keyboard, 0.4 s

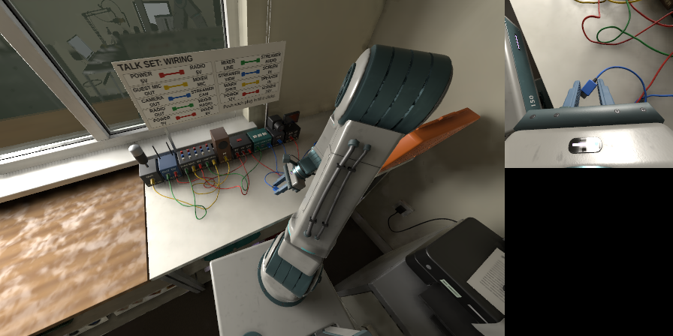R 101 579 394, -59 81 -3, -4 1 100, 31. Base. Camera 639, 0 75 66, 100 0 0

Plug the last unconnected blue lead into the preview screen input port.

> d10 f32 s15 q5 x31
